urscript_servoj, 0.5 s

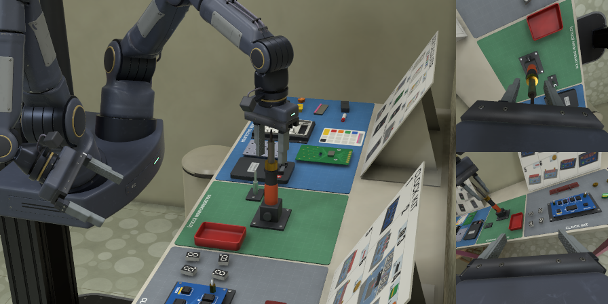R joints 84 -5 -4 144 65 64 41, 251 -353 959, 82 22 -53, 9 -96 -27, 110. L joints -42 57 -13 62 -6 73 102, 514 -89 965, 0 0 -100, -91 41 0, 50. Torso joints 493. Base. Camera 881 -1523 1675, -28 86 -43, 95 30 -2
servoj([1.4638, -0.0826, -0.0661, 2.5094, 1.1402, 1.1150, 0.7212]) # right
rq_move(0) # right
servoj([-0.7314, 0.9962, -0.2330, 1.0835, -0.0986, 1.2746, 1.7748]) # left
rq_move(139) # left
set_torso([0.493])
set_base([0.000, 0.000, 0.0000])

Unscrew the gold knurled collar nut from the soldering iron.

servoj([-0.6369, 0.9875, -0.0433, 1.0907, -0.2600, 1.2785, 0.9661]) # left
rq_move(174) # left
